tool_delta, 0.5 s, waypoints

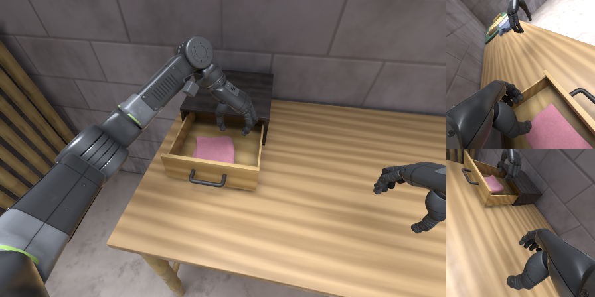R 342 394 211, 0 100 -1, -29 0 96, 73, tips 15 3 124, 21 90 125, 4 91 125, -12 91 122, -27 91 109. L 25 408 463, -3 100 1, -98 -3 19, 47, tips 15 -16 124, 21 -78 125, 4 -78 125, -12 -78 122, -28 -80 109. Base. Head 11 43. Camera 556, -1 73 69, 100 1 0

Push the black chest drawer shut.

R500500500500500500501t500501500i500501500m500500500r500501500l500502500 L507504497502501494490t500495500i500505500m500505500r500506500l500505500 B500500500 E499500
